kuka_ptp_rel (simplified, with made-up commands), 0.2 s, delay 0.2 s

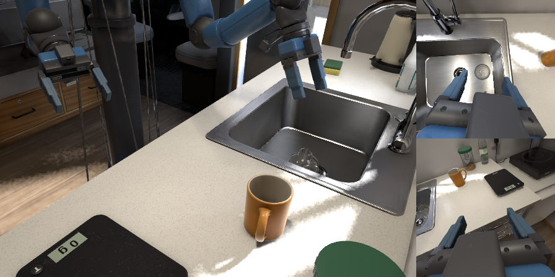R joints -19 1 117 10 -58 -10, 572 -16 1067, 76 41 -50, 47 -88 0, 94. L joints 31 22 103 0 -95 0, 564 503 1064, 43 25 -86, 51 -86 0, 80. Torso joints 765. Camera 1236 123 1383, -82 17 -54, 17 98 4

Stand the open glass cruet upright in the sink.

END
